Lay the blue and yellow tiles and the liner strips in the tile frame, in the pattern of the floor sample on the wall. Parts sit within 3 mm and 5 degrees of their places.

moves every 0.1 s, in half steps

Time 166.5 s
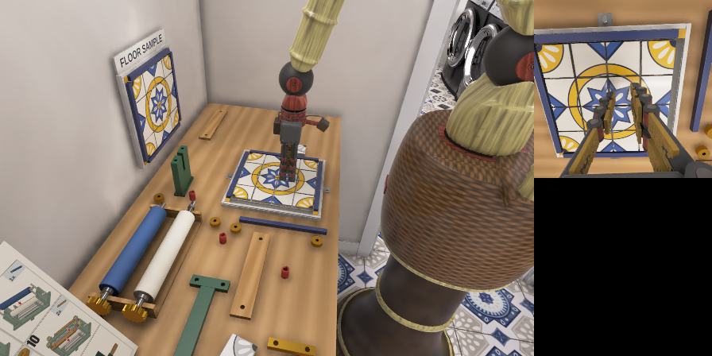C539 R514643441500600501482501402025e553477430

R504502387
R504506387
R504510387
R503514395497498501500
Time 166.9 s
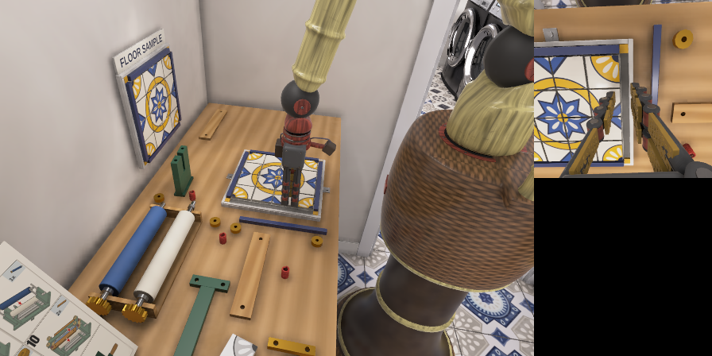C539 R515645417500600502482501402025e552478415

R502518410
R503520437
R502518463
R500510487
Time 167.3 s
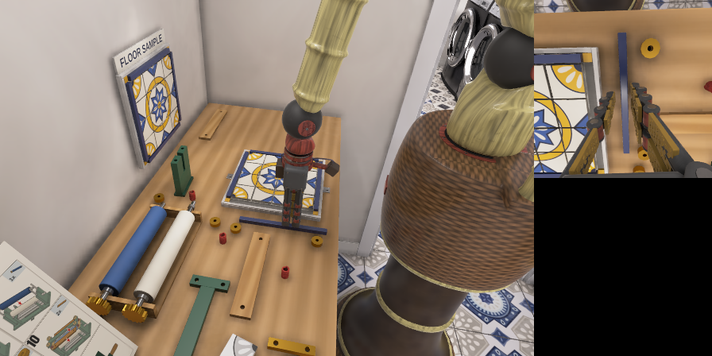C539 R515650402500600501483501401025e549481405

hold
hold
hold
R488504501
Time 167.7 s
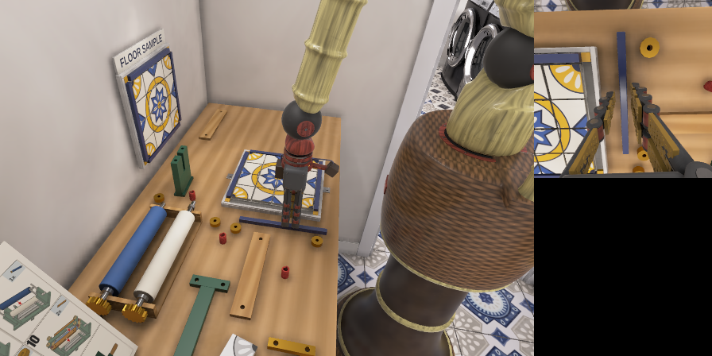C539 R515650402500600500483500401025e549482405

R474510503
R473512505
R484510506
R496510503
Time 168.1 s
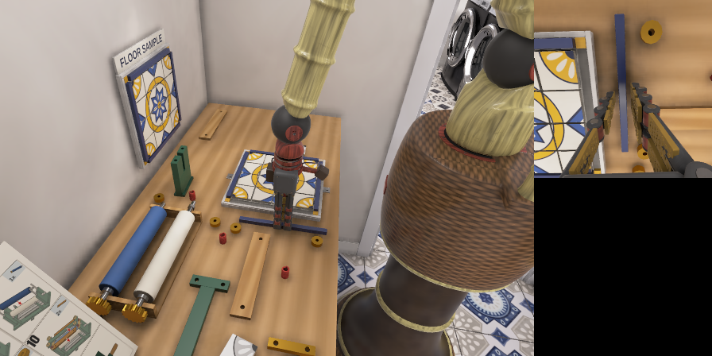C539 R510653402500600500483500401025e545485406

R502510501
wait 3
R504498502500500500482
hold
hold
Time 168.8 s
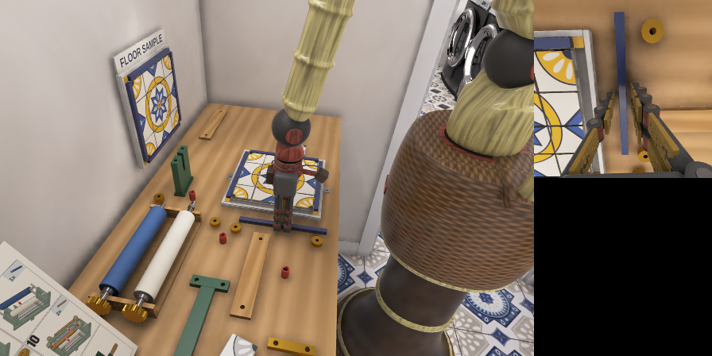C539 R510655402500600500483500401025e544487405

R502496501
hold
hold
hold
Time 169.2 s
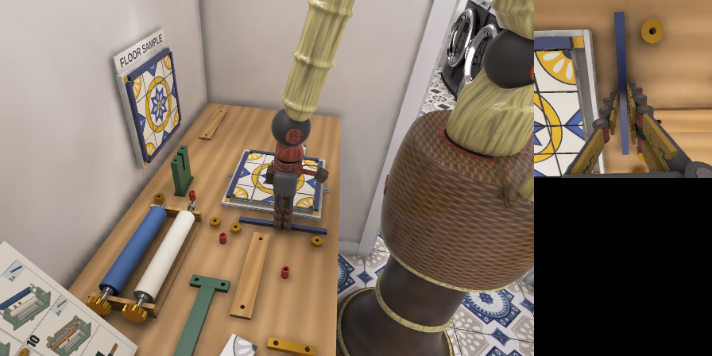C539 R510655402500600500483500401013e544487405

hold
hold
hold
R502490501
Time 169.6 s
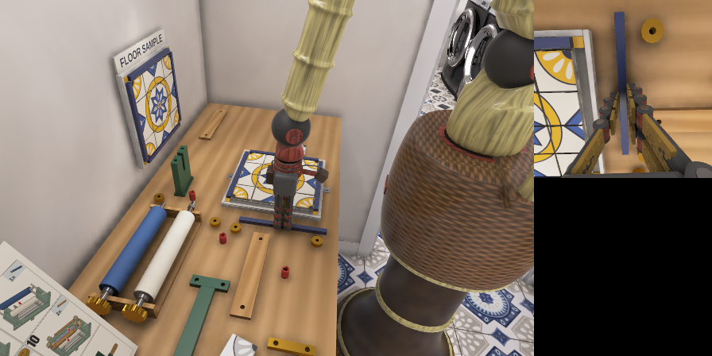C539 R510655402500600500483500401013e544487405

R502480501
R500470504
R497464512
R490462526500502500500
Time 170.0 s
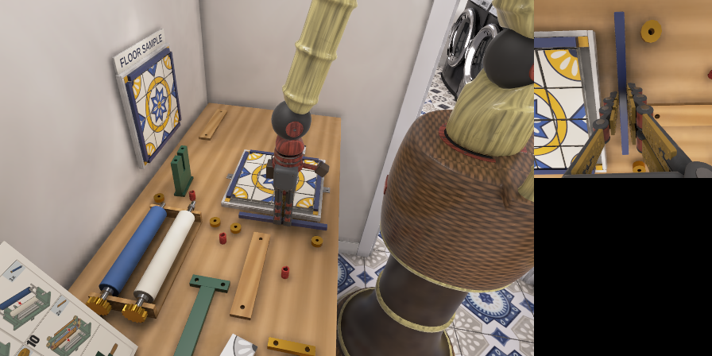C539 R509650403500600500483500401012e547483406

R483468545
R476478557500502500500
R474490561
R479498550500502500500
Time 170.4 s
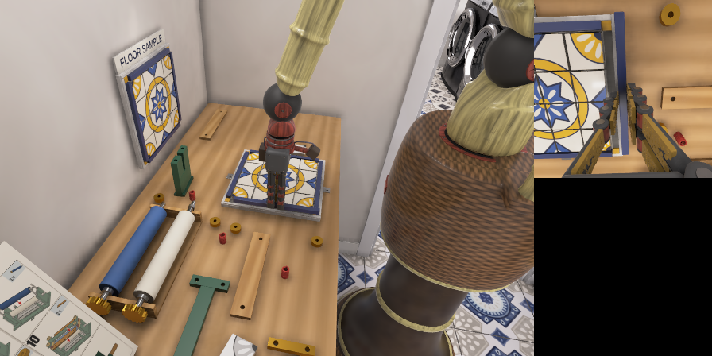C539 R504646414500600500482500402012e547481414

R487502533
R496504518
hold
hold
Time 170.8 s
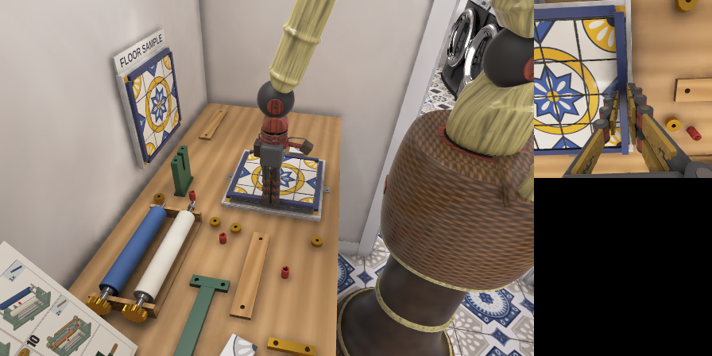C539 R502647419500600500481500402012e546483417

hold
R502496501
hold
R501496503
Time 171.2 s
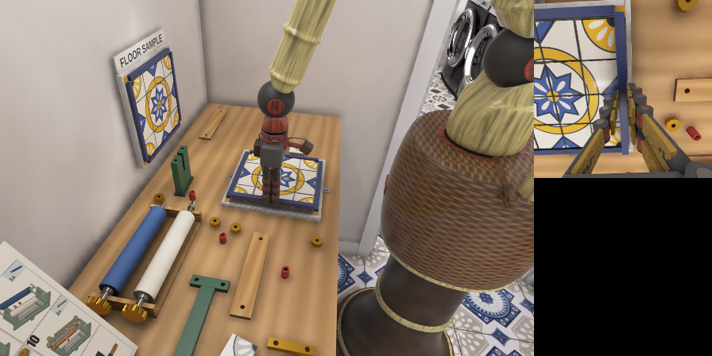C539 R502647419500600500481500402012e546483417

hold
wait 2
R503506499
R504516497
R504518497
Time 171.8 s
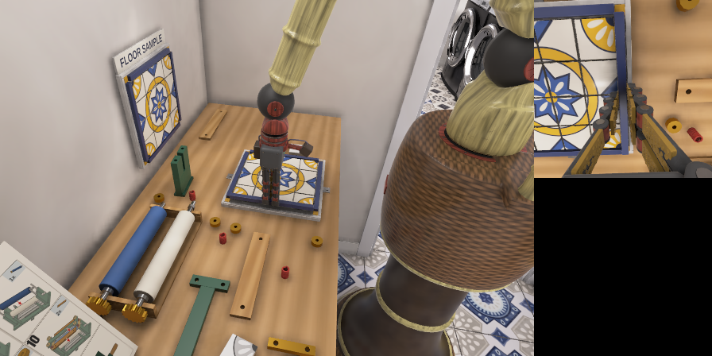C539 R502649418500600500481500402012e545484417

R503510499
R504502502
hold
hold
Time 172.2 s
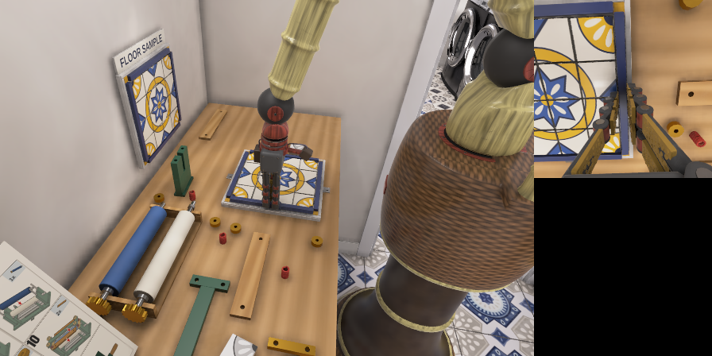C539 R502651418500600500481500402012e544485417

hold
R502496501500500500510
R502496501500500500508
hold
R502496501
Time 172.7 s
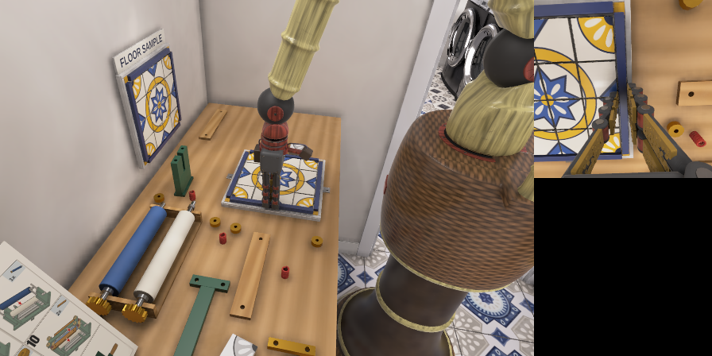C539 R502651418500600500481500402017e544485417

hold
hold
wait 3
R502490501
R502478501
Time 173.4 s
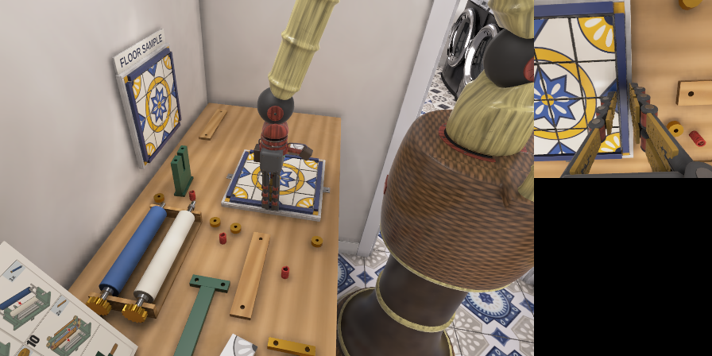C539 R502650418500600500481500402021e544485416

R504462502
R506448505500500500540
R509432513500500500540
R515420520500500500540
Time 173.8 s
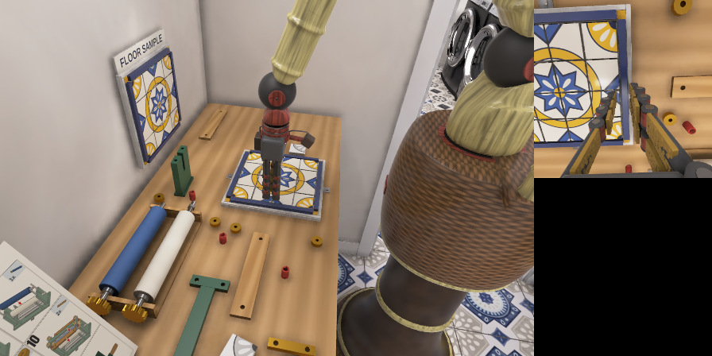C539 R503640419500600500481500402021e550477417

R521414532500500500540
R525416540500500500540
R530422549500500500540
R534430555501500498540
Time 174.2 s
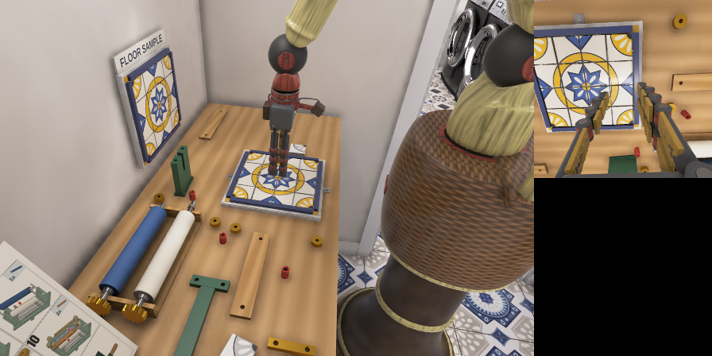C539 R507625426499600500481500402045e564465420

R536434561501500498540
R538440564501500498540
R539448562501500498540
R536458556501500498540
